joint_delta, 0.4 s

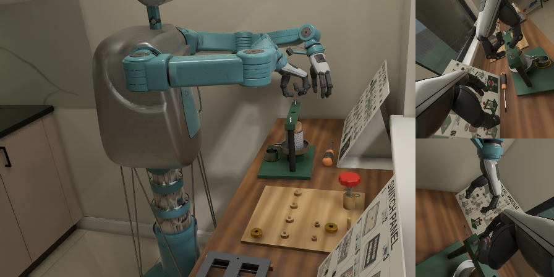R joints 92 2 -90 91 50 -81 79, 492 94 219, 1 0 -100, 97 23 0, 6, tips 18 31 106, 18 61 108, 7 43 69. L joints 78 36 -65 68 97 -71 -46, 587 190 202, 0 0 -100, -33 94 0, 58, tips 15 -10 125, 24 -83 125, 7 -83 126. Torso joints 338. Base. Camera 380 -1303 680, -14 91 -39, 99 10 -12

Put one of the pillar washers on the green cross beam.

R493501498501496506502497t500501499i500497499m500500501 L500500500500500500500501t500500500i500500500m500500500 B500500500
